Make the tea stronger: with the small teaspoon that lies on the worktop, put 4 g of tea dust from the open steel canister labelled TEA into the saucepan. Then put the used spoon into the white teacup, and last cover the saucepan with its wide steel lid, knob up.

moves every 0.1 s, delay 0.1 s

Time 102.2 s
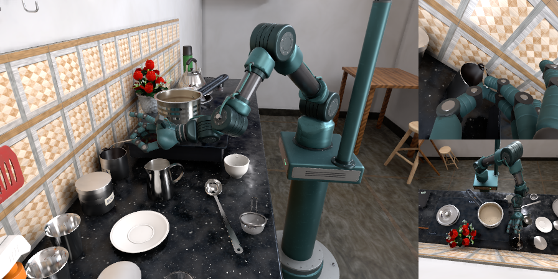C525 R440598461402516509498441580000t500493643i535577645m512502645r488500645l465578645

R517462508501502502500
R520462511
R521461512500502501500
R521461512500503500500
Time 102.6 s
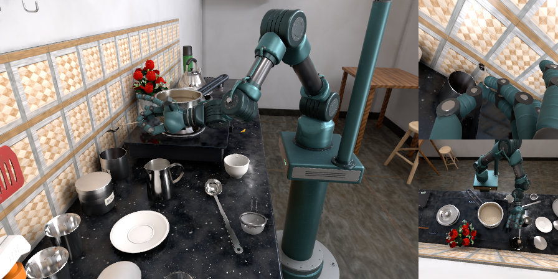C525 R447583464402514511501440580000t500493643i535577645m512502645r488500645l465578645

R522463513500503500500
R523466514500502500500
R523471516500502500500
R525474518500503500500
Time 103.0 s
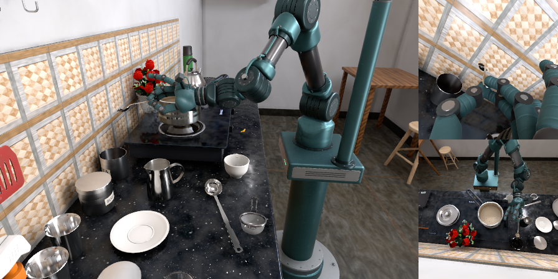C525 R457567470402514515503440580000t500493643i535577645m512502645r488500645l465578645

R527479520500503500500
R528484522500503500500
R530489525500504500500
R532493527500504500500
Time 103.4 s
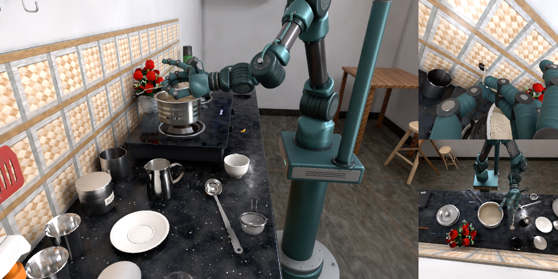C525 R468559479403514518506440580000t500493643i535577645m512502645r488500645l465578645

R533497529500504499500
R533499529500504499500
R533500530499504499500
R533501529499504499500
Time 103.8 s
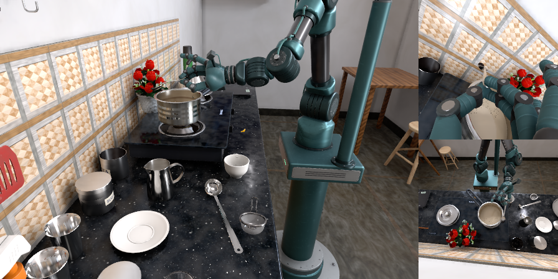C525 R483558491404515523510440580000t500493643i535577645m512502645r488500645l465578645

R530500527500503499500
R525500523500503499500
R518501517
R511501510
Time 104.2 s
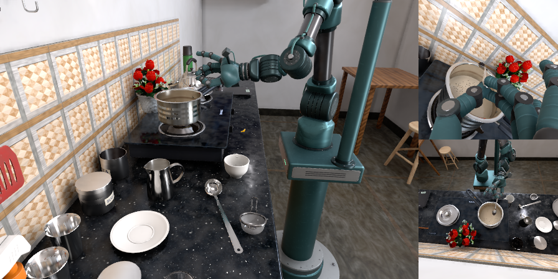C525 R493558501405516527512441580000t500493643i535577645m512502645r488500645l465578645

R505500504
R501500501500501500500
hold
hold
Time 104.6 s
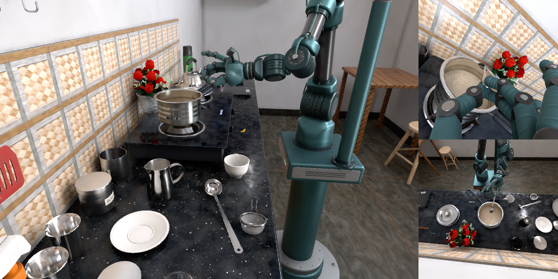C525 R497558504405517528513441580000t500493643i535577645m512502645r488500645l465578645

hold
hold
hold
hold
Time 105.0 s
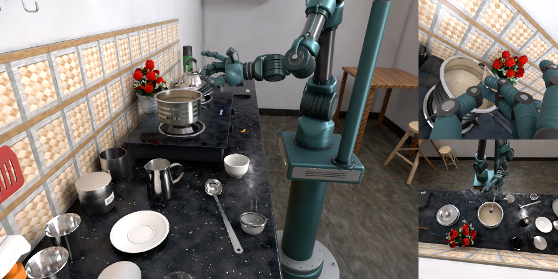C525 R496558504406517528513441580000t500493643i535577645m512502645r488500645l465578645

hold
hold
R500499502500499497500
R500497504499498494500
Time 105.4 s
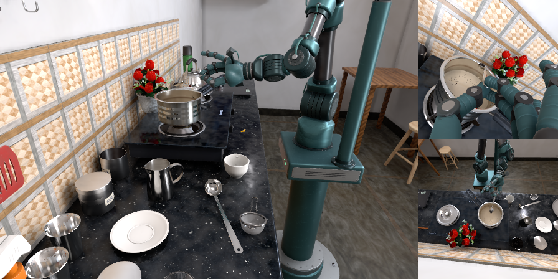C525 R496558504406517528513441580000t500493643i535577645m512502645r488500645l465578645

R500494507497497489500
R500493509495495484500
R499490510495494481500
R498489510495493479500
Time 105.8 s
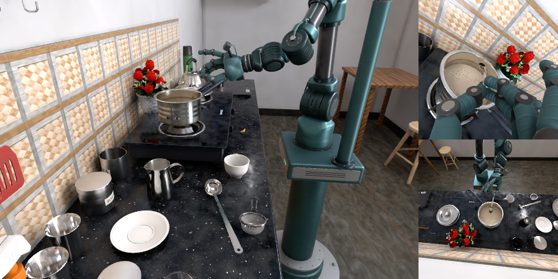C525 R496557507409535522498444583000t500493643i535577645m512502645r488500645l465578645

R496489509495493478500
R494489509495492479500
R489489508496492479500
R486488508497493478500
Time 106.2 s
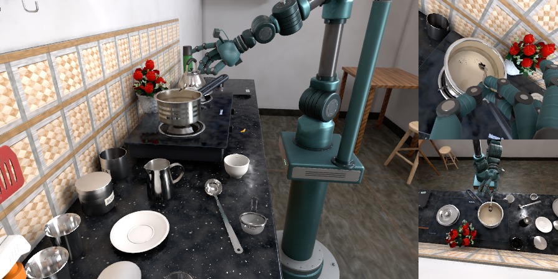C525 R494553511422562510474454585000t500493643i535577645m512502645r488500645l465578645

R485489507498493478500
R485490507498493479500
R485491506498494481500
R487493505498495484500
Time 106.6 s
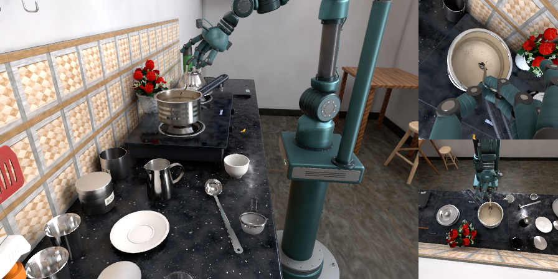C525 R489549513442581502455466582000t500493643i535577645m512502645r488500645l465578645

R492495504499496489500
R495497503499498494500
R498499501499499497500
hold
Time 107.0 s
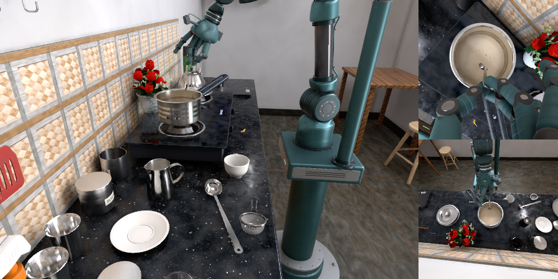C525 R486546515456590498445476580000t500493643i535577645m512502645r488500645l465578645

hold
hold
hold
hold
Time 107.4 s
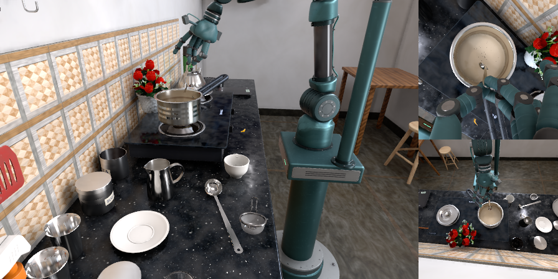C525 R485546515457590497445477580000t500493643i535577645m512502645r488500645l465578645

hold
hold
hold
hold
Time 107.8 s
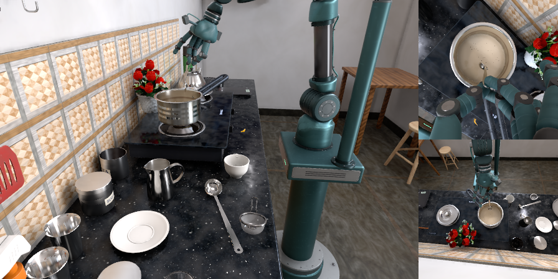C525 R485546515457590497445477580000t500493643i535577645m512502645r488500645l465578645

hold
hold
hold
hold
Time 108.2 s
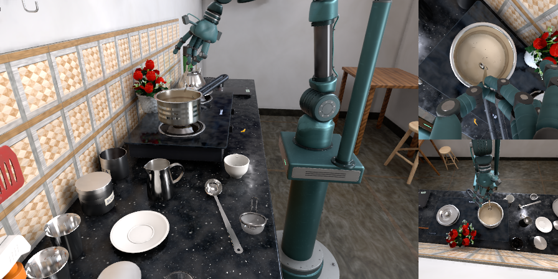C525 R485546515457590497445477580000t500493643i535577645m512502645r488500645l465578645

hold
hold
hold
hold
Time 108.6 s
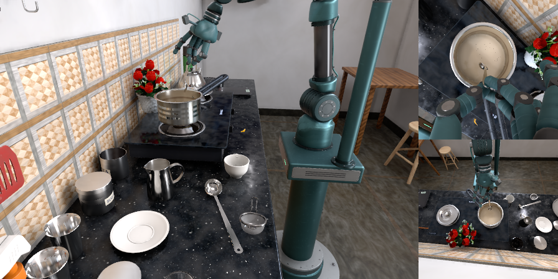C525 R485546515457590497445477580000t500493643i535577645m512502645r488500645l465578645

hold
hold
hold
hold
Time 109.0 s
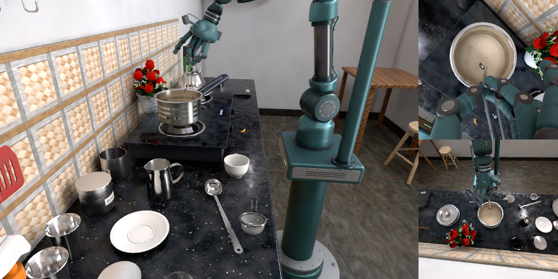C525 R485546515457590497445477580000t500493643i535577645m512502645r488500645l465578645

hold
hold
R495498495500502500500
R489495490500505500500
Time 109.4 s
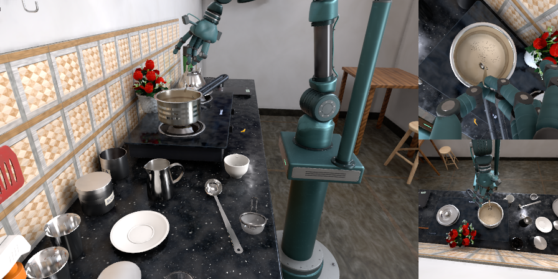C525 R485546515457590497445477580000t500493643i535577645m512502645r488500645l465578645

R480492483500510499500
R473489477500513500500
R468490471500514500500
R466491468501512501500
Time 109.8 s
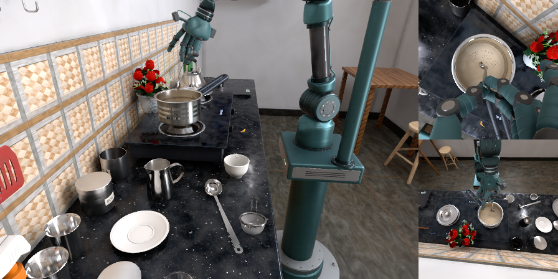C525 R476542507458591503458477588000t500493643i535577645m512502645r488500645l465578645

R464497464501507502500
R464502462501501504500
R465507461501498505500
R465512461501497505500
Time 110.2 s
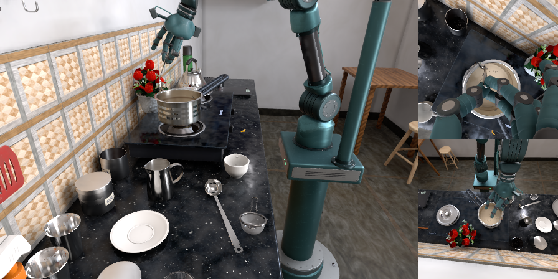C525 R463541494456590508466475591000t500493643i535577645m512502645r488500645l465578645

R467518464501497504500
R468525466501497503500
R471531469500497502500
R474537470500497501500
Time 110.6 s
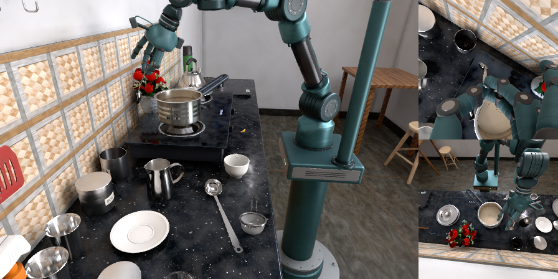C525 R449548479451587507463472589000t500493643i535577645m512502645r488500645l465578645

R476540473500497500500
R476543472500497499500
R476542473499498499500
R477542474499498499500
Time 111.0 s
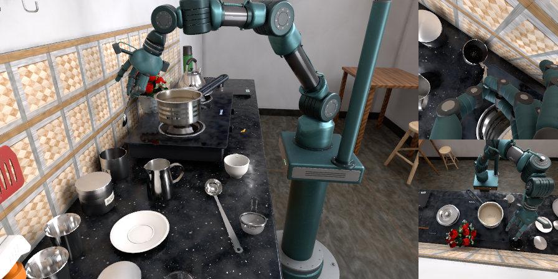C525 R438565466451587506460472587000t500493643i535577645m512502645r488500645l465578645

R482541480499498499500
R488540487
R493540494500499499500
R498539498500499498500
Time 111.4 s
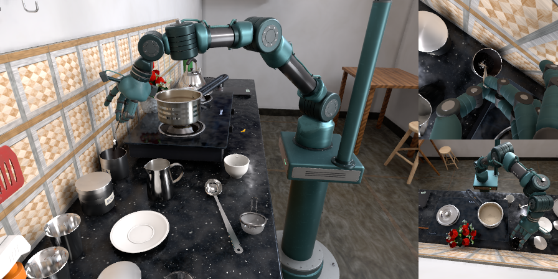C525 R430585457453588504457474586000t500493643i535577645m512502645r488500645l465578645

R500536500
R500530500499500499500
R500525500
R500520501500500501500
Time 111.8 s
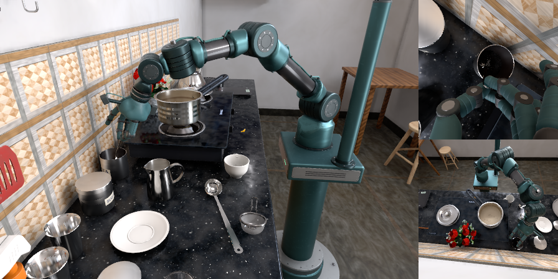C525 R430598457455589503456475586000t500493643i535577645m512502645r488500645l465578645

R501514500501500505500
R502510500501500508500
R502508500501500511500
R501508501502500513500
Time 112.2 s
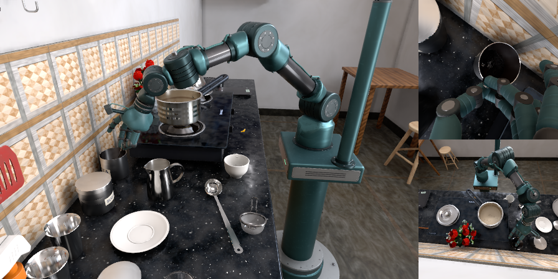C525 R430605457450586504458471586000t500493643i535577645m512502645r488500645l465578645

R500507502502500514500
R498508504502500513500
R497507505502500512500
R497507506502500511500
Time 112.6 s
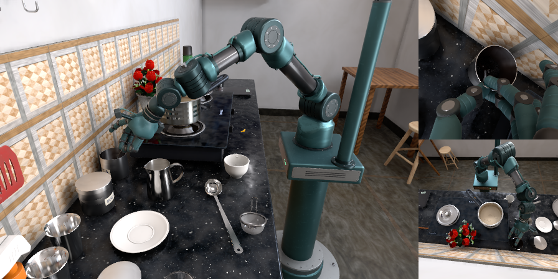C525 R429608458433574506465461585000t500493643i535577645m512502645r488500645l465578645

R499505507501500510500
R501504506501500511500
R505502505502500512500
R508502503502500513500
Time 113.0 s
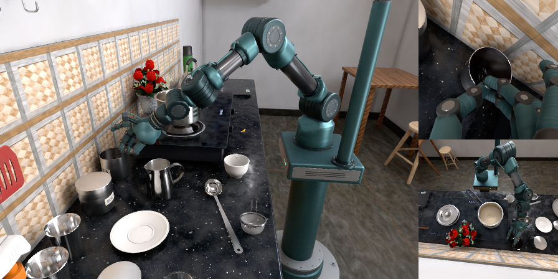C525 R429610461422562507471454584000t500493643i535577645m512502645r488500645l465578645

R510500501502500514500
R510500500502500514500
R509499500502500513500
R509498499502500513500
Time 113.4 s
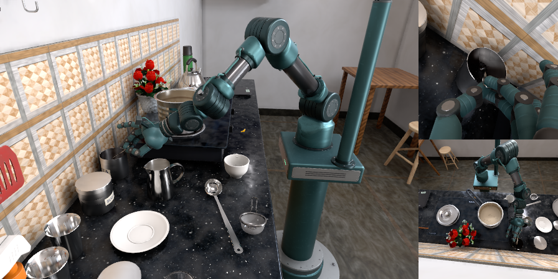C525 R432610462413548509480448583000t500493643i535577645m512502645r488500645l465578645

R508496499502500514500
R508494498502500514500
R508489499502500513500
R509484498501500511500
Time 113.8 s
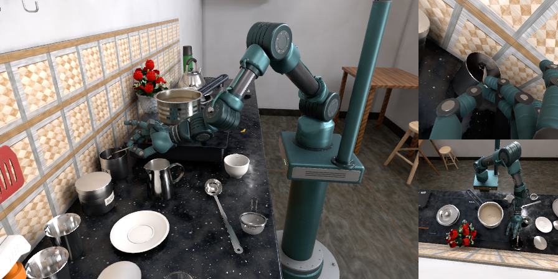C525 R436607461404528509491442581000t500493643i535577645m512502645r488500645l465578645

R509478499501501508500
R509472499501501506500
R513467502
R516463507500501502500
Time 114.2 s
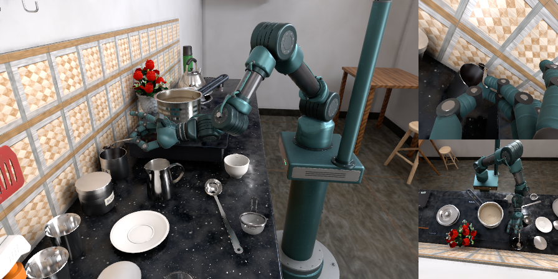C525 R440597461402517510498441580000t500493643i535577645m512502645r488500645l465578645

R519461510500502501500
R520461511500502501500
R521461512500502501500
R522461513500503500500
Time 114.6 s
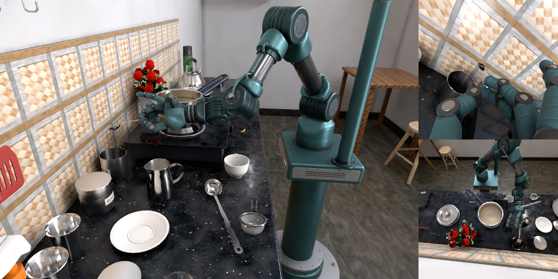C525 R447583464402516512500441580000t500493643i535577645m512502645r488500645l465578645

R523464514500503500500t500515492m500484491
R523467514500503501500
R525472516500503500500
R528476518500503500500
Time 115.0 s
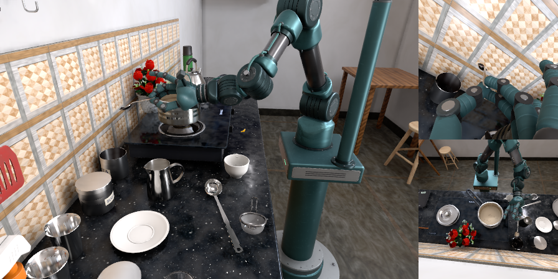C525 R458566471402515516504441580000t500493643i535577645m512502645r488500645l465578645

R530482521500503500500
R531487522500503500500
R533491525500504499500
R534496526500504499500
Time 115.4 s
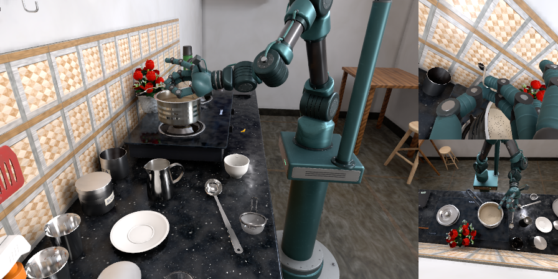C525 R471559480403515520507441580000t500493643i535577645m512502645r488500645l465578645

R536499527500504499500
R536500528500504499500
R536500528500504499500
R535500527499504498500
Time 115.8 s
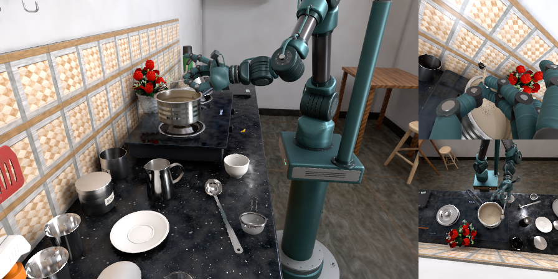C525 R486558492405517525510441580000t500493643i535577645m512502645r488500645l465578645

R529497521498502493500
R521494516497499487500
R515492511496496481500
R511491507495493478500
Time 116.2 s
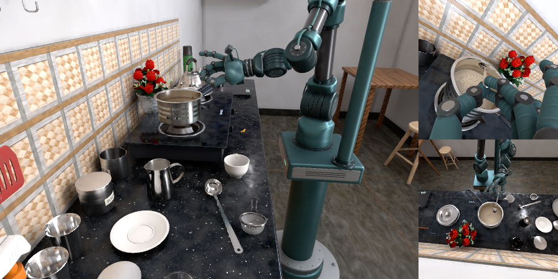C525 R498557500408530525503443582000t500493643i535577645m512502645r488500645l465578645

R506489504494492477500
R501488505495492477500
R495488506496493477500
R491488506496493477500
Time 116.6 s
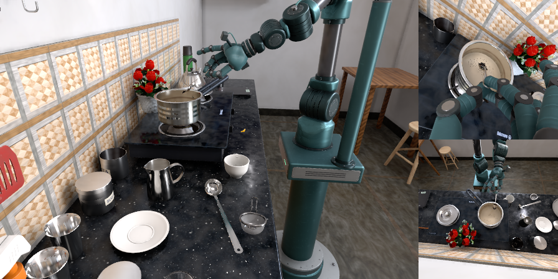C525 R500554502418556514480450585000t500493643i535577645m512502645r488499645l465578645

R486487507496492476500
R483488507497492477500
R483490507498493479500
R486492506498494482500
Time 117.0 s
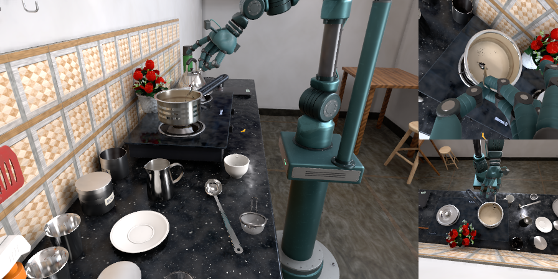C525 R495549504440580503457465583000t500493643i535577645m512502645r488499645l465578645

R491494504499496488500
R494497503499498492500
hold
hold
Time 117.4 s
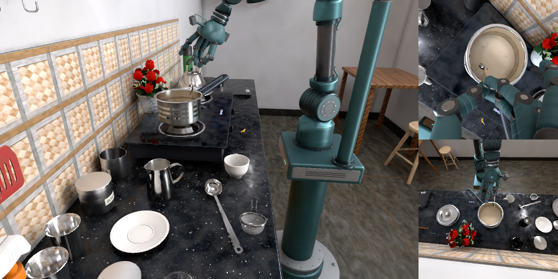C525 R491546506458591498445477580000t500493643i535577645m512502645r488499645l465578645

R500500500500500500500
R500500500
hold
hold
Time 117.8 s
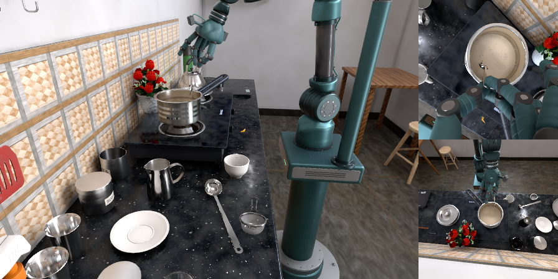C525 R491546506458591498445477580000t500493643i535577645m512502645r488499645l465578645

hold
hold
hold
hold
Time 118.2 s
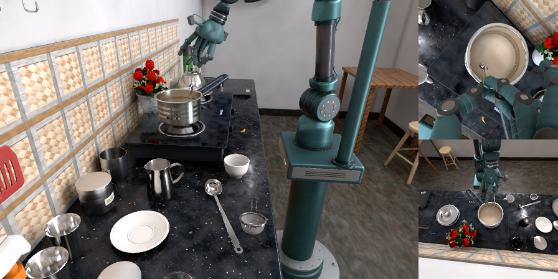C525 R491546506458591498445477580000t500493643i535577645m512502645r488499645l465578645

hold
hold
hold
hold
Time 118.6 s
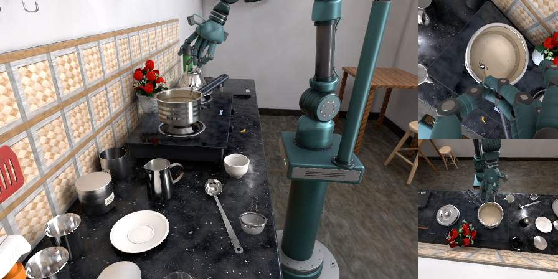C525 R491546506458591498445477580000t500493643i535577645m512502645r488499645l465578645

hold
hold
hold
hold
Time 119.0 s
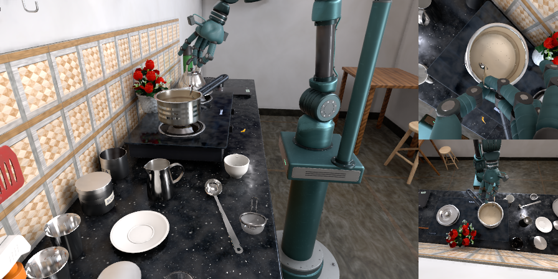C525 R491546506458591498445477580000t500493643i535577645m512502645r488499645l465578645

hold
hold
hold
hold
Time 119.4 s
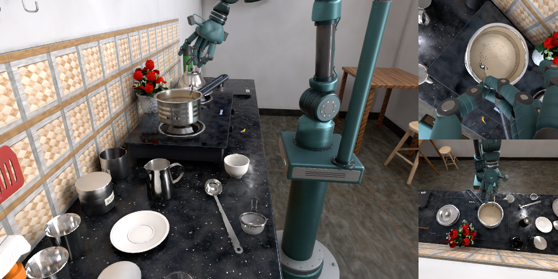C525 R491546506458591498445477580000t500493643i535577645m512502645r488499645l465578645

R494498498500502500500
R486496497500504500500
R475493494500509500500
R465489491500512500500
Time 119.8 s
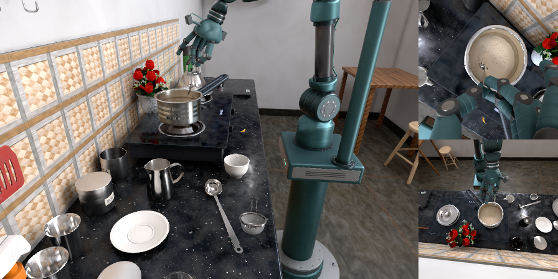C525 R487545506458591499449477583000t500493643i535577645m512502645r488499645l465578645

R459489487500513500500
R458490484500512501500
R460496476501508503500
R461501468501503505500
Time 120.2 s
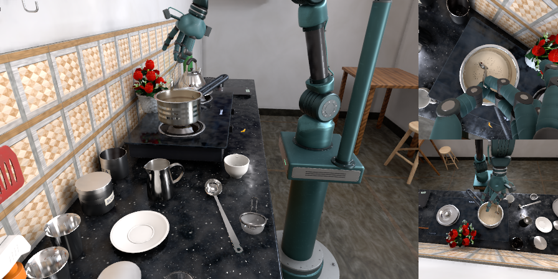C525 R470541500458591506464477591000t500493643i535577645m512502645r488499645l465578645

R462506464502498506500
R463511463502497505500
R466519465501496504500
R469525469500496503500
